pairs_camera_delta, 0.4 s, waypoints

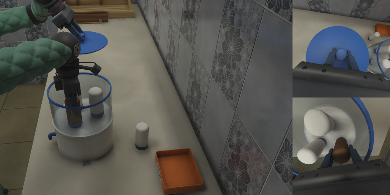R -239 27 914, -3 81 58, 36 55 -75, 47. L -262 -247 1119, 56 66 50, 3 59 -81, 33. Base. Camera 769, 3 -81 -58

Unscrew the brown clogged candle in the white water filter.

R: position x=-1 y=-2 z=-3 rotation rx=+1.8 ry=-42.9 rz=-30.7 grip=-10 | L: position x=+0 y=+0 z=-1 grip=-32 | base forward=+0 left=+0 turn_left=+0.0
